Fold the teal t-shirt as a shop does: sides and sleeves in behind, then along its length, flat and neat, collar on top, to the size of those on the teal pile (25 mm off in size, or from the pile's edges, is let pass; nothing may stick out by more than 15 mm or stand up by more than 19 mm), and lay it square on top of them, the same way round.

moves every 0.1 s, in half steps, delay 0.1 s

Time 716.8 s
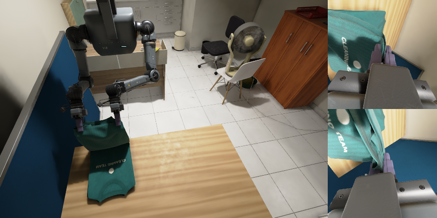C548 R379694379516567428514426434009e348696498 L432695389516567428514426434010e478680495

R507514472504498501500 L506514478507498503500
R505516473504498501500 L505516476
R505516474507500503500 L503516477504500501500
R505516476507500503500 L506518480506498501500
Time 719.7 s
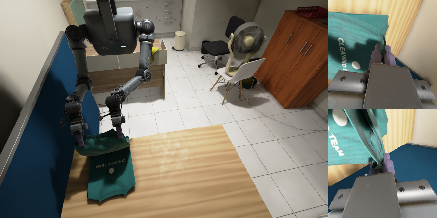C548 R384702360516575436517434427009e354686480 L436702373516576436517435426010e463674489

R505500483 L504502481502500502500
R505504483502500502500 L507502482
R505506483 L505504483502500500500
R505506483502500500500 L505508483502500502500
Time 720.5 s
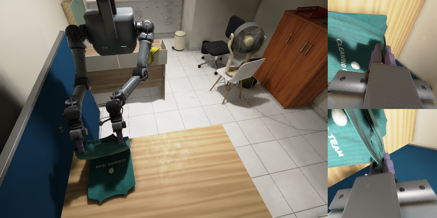C548 R386705353515577438518437425009e355681473 L438705365515577439518437425010e459668484

hold
hold
R498500500502500502500
hold
R500500500500500500500
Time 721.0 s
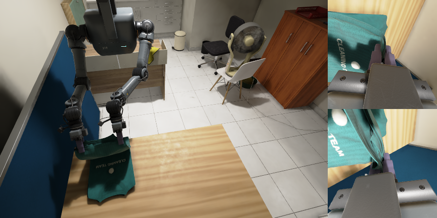C548 R386705353515578439518437424009e355681472 L438705365515577439518437425010e459668484

hold
R500500500
hold
hold
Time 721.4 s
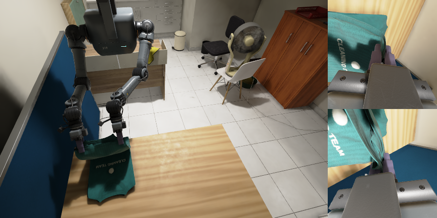C548 R386705353515578439518437424009e355681472 L438705365515577439518437425010e459668484

hold
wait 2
R502500498 L502500498502500500500
R503500493 L503500493
R502500489 L502500489
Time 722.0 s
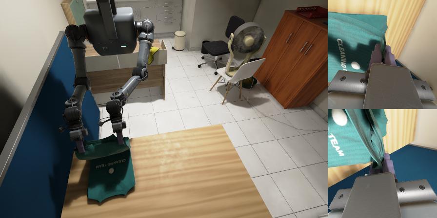C548 R386705353515578439518437424009e355680472 L438705365515578439518437424010e459668484

R502500487 L502500487
R502500487502500500500 L502500487
R503498485 L503500487502500502500
R503500485 L503500485
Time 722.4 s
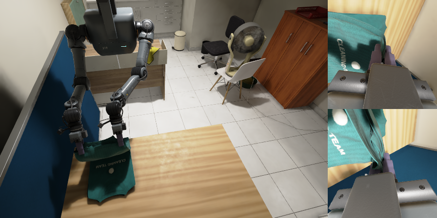C548 R386705350515578439518438424009e356678470 L439705362515578439518438424010e457665482

R502500487500500502500 L503500485
R500500490 L502502491
R500500492 L501502494
hold
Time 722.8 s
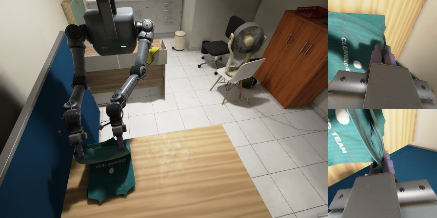C548 R387705347514579440518438424009e356676467 L439705360515579440518438423010e456661479

R502500500
hold
R500500500502500500500
hold
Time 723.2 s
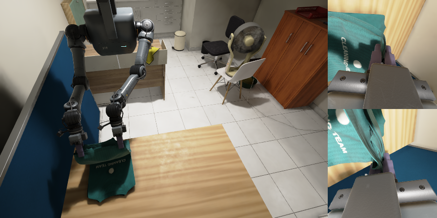C548 R387705347514579440518438424009e357675467 L439705360514579440518438424010e456660479

hold
hold
hold
R500500500
hold
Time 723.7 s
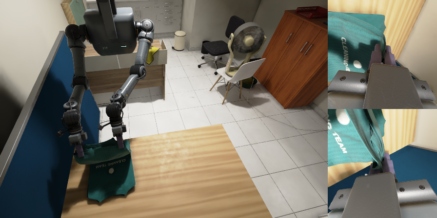C548 R387705347514579440518439423009e357675466 L439705359514579440518438424010e456660479

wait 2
R500502500
R500512500e505514503 L500510500e506512499
R500526500e505530503 L500526500e506528499
R500534502e500538502 L502536502e504538499
R500530500e500534500 L500532500e502534500
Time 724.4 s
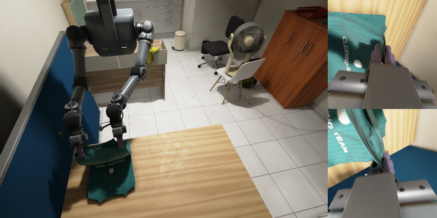C548 R387708347514579440518439423009e357678467 L439708359515579440518438423010e457663479

R500518498e500520500 L500518498e500520500
hold
hold
hold
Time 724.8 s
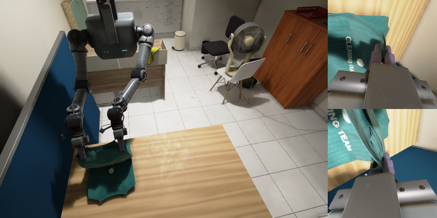C548 R387713347514579440518439423009e357683466 L439713359514579440518438424010e457668479

L500502502
hold
hold
hold
R501500504 L503500504 B501499500
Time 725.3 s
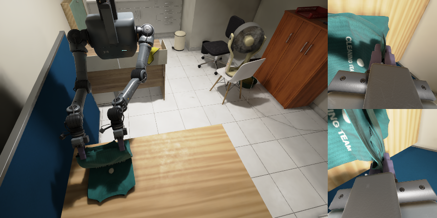C548 R387713347514579440518439423009e357683466 L439713360514579440518438424010e457668479

R504500507 L504500507 B503498500
R506500509 L504500509 B505498499
R506498511 L506498511 B506497499
R509498514 L509498514 B507496499
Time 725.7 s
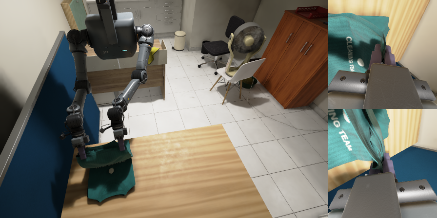C548 R387713347514579440518439423009e357684466 L439713360514579440518438423010e457670479

R510500518 L510500518 B508495499
R510500520500498500500 L510500520 B509494499
R513500522 L511500522 B510493499
R513502524 L511500526502498500500 B512493499
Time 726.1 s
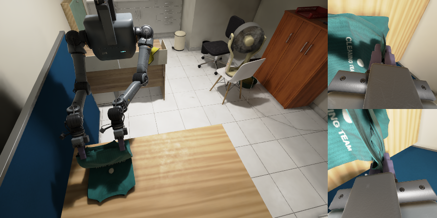C548 R387713347514579440518438423009e355687466 L439713360514579440518438423010e459676478

R513500526 L514500528 B512493499
R516498527 L516500527 B513492498
R516500529 L517502531 B513492498
R514502528 L512500530 B513492499
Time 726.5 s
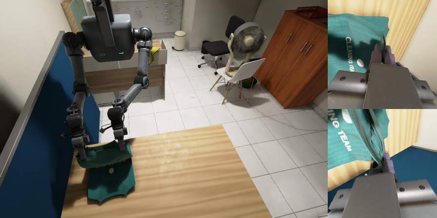C548 R387713347514579440518438423009e353690464 L440713360515579440518439423010e460682477

R514500528500498500500 L516500529500498500500 B513492499
R516500529 L516500529 B514492498
R516500529 L514500530 B514492498
R513500526 L514500528 B513492499
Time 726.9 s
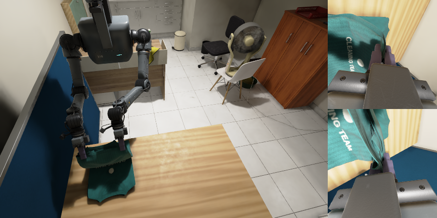C548 R387713347515579440519438423009e350693462 L439713360515579440519439423010e462687475

R513500526 L513500526 B512492499
R513500526 L513502526 B511493498
R511500522 L511500524 B510494498
R510500520 L510500520 B509495499
